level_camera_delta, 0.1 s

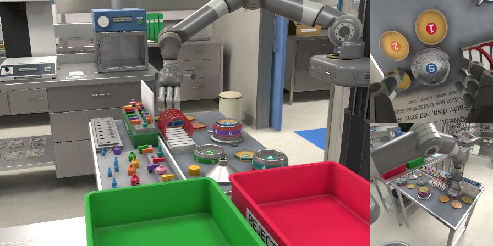R -60 456 1643, 0 100 0, -9 1 -100, 120, tips 0 -73 176, 30 70 178, 0 70 178, -30 70 178. Base. Camera 539, 0 30 95, 100 1 0

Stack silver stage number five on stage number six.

R501499501499500501501t500500500i500500500m500500500r500500500
